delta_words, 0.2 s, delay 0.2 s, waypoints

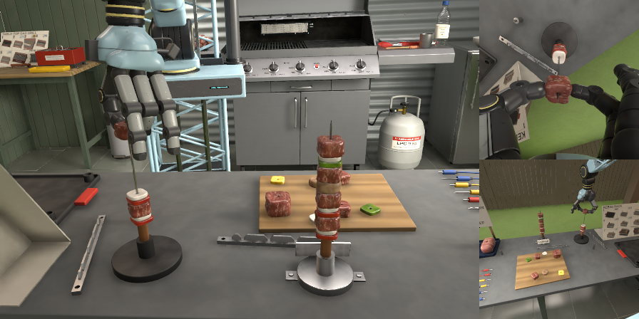R -202 212 655, -11 99 -10, 67 0 -74, 33, tips 0 -31 157, 30 94 176, 0 25 160, -30 95 176. Base. Camera 1278, -2 38 92, 100 5 0

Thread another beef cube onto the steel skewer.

R left 1 down 23 tipnear 6 tipleft 7 close 14t500503499i500500500m500494498r500500500 B500500500
